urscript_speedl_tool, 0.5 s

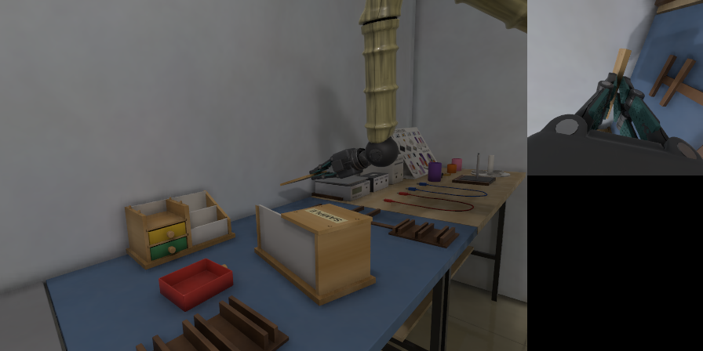R 178 160 949, -63 34 69, 24 94 -25, 7. Base. Camera 306, -1 16 99, 100 5 0

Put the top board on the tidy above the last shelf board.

speedl(in_tool([-0.201, -0.048, 0.005, 0.14, -0.01, 0.00]), a=5)
rq_move(255)
set_base([0.000, 0.000, 0.000])
